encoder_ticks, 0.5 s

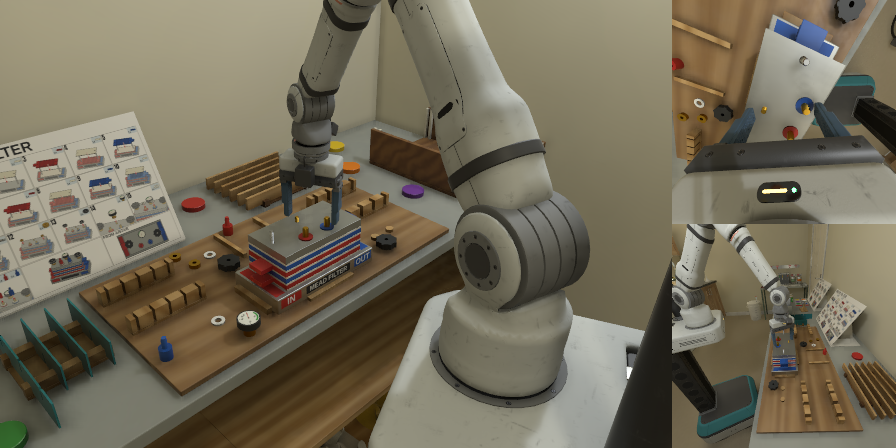R joints 40 37 109 0 34 47, 453 -329 148, 1 -1 -100, -100 -5 -1, 86. Torso joints 588. Base. Camera 55 580 703, 31 -81 -50, -93 -36 1
2503,2468,3287,2048,2431,2582,86,588,0,0,2048

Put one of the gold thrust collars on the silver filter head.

2441,2490,3174,2049,2528,2545,49,589,0,0,2048
